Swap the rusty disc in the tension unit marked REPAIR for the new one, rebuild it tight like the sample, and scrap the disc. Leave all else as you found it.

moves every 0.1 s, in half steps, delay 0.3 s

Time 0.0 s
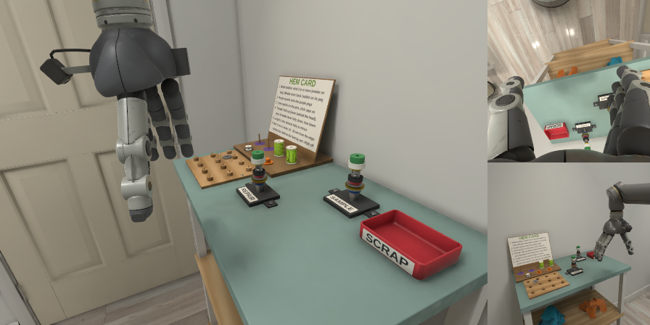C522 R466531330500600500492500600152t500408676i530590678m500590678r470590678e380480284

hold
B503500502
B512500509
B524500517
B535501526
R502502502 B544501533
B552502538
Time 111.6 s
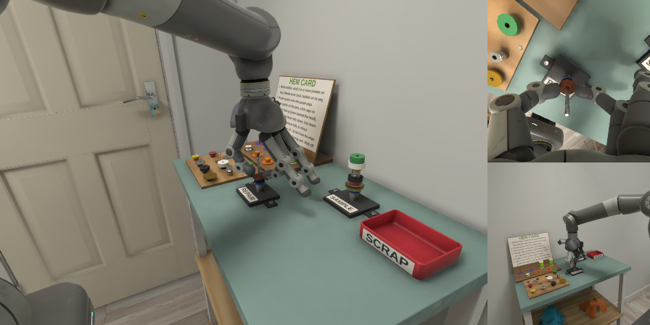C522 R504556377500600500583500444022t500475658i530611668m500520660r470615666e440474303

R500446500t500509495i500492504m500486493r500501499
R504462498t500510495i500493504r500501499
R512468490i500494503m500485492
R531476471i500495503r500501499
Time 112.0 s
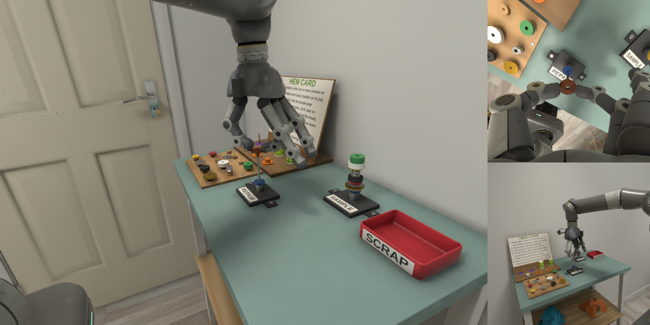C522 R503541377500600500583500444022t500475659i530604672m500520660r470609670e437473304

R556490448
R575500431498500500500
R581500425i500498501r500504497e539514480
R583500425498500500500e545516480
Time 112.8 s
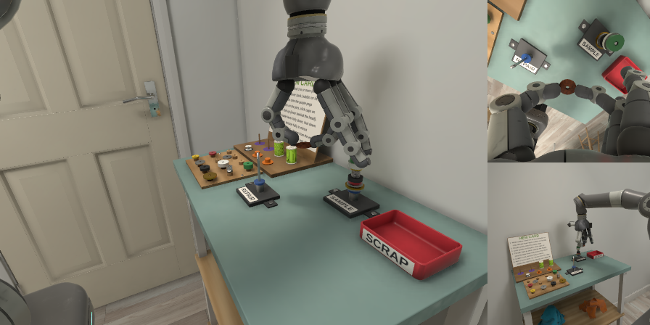C522 R526536356500600499583500444022t500475659i530596676m500520660r470602674e446476299

R581506427498500500500
R573516431
R564534441
R546550456498500498500
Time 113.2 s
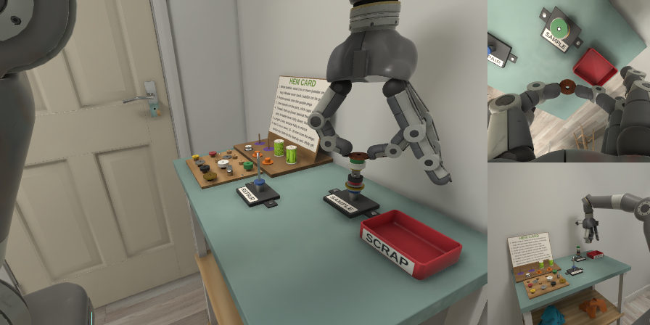C522 R547537337499600497583499444021t500475659i530595676m500520660r470602674e460484296

R531562473
R515560487498500498500
R506550496e503504486
R500534498e501502486
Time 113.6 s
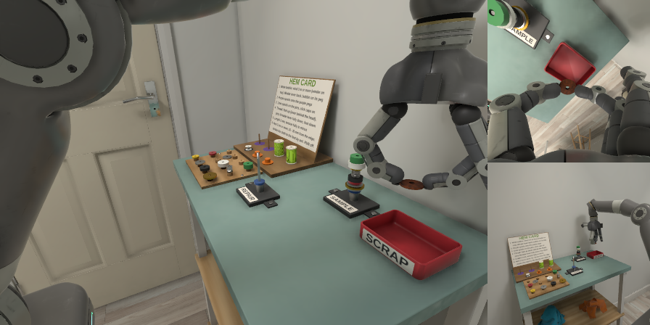C522 R558547327499600496583499444021t500475659i530595676m500520660r470602674e467489293

hold
hold
R500500500
hold
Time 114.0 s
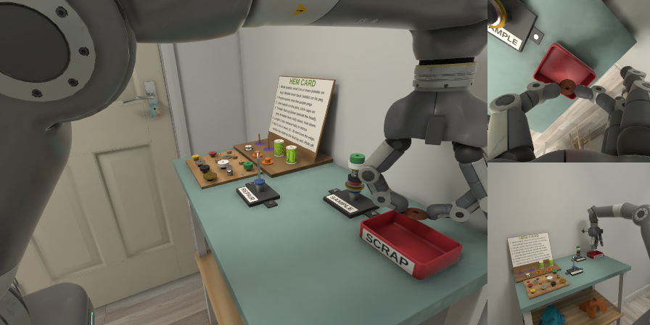C522 R558555326499600496583498444021t500475659i530595676m500520660r470602674e468489291

R502506500
R502516500
R504528498
R502536498
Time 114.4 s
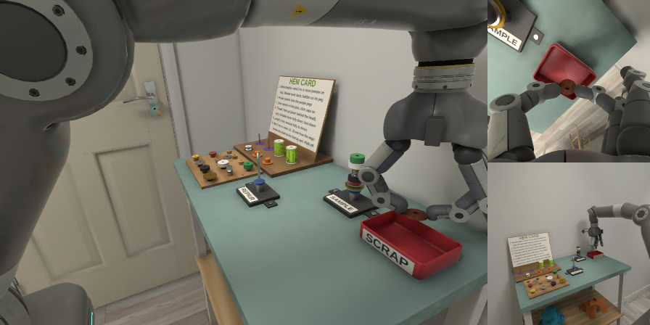C522 R559555326500600496583498444021t500475659i530595676m500520660r470602674e468489291

R502534500
R500528502
R500518500
hold
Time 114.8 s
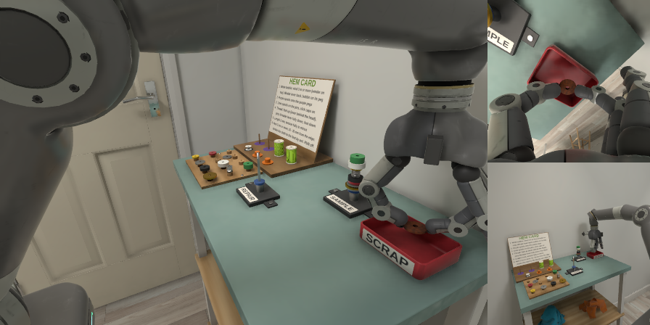C522 R559562326499600496583498444021t500475659i530595676m500520660r470602674e469490290

R500500500
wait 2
Rt500506497m500492497r500503498
Rt500499500m500499500r500501500
Rt500498500m500501500
Rt500497500m500503500r500501499
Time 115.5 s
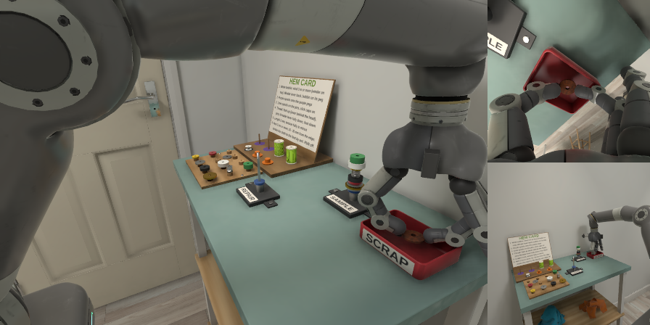C522 R559565326499600496583498444021t500475659i530595676m500520660r470602674e469490290

Rt500496500i500502499m500505500r500502499
Rt500498500i500515492r500512492
Rt500500499i500519489r500513491
Ri500518488r500515488
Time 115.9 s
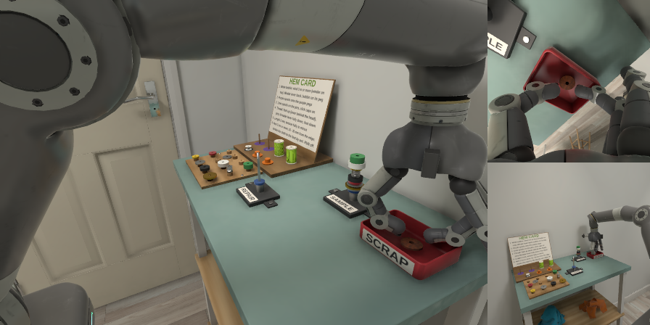C522 R559565326500600496583498444025t500473659i530595676m500521660r470602674e469490290

R500488500i500515489
R500468500t500501500i500511492r500511491
R496440504500498500500r500506495
R490412512500492500500i500502498
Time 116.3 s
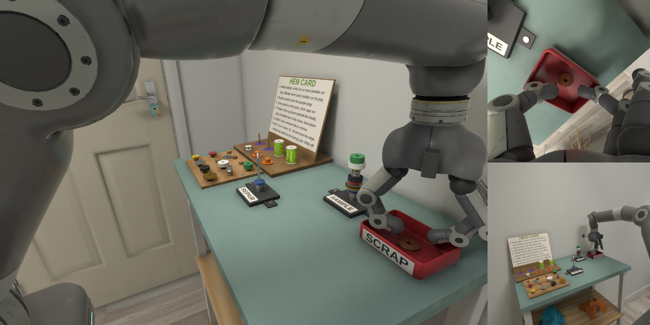C522 R559565326500600496583498444029t500472658i530613666m500524660r470612668e469490290

R479404527500482500500i500501499r500505496
R466414547500468500500i500503497r500504497
R453436566500456500500r500505496e479484517
R441460580502446502500r500505495
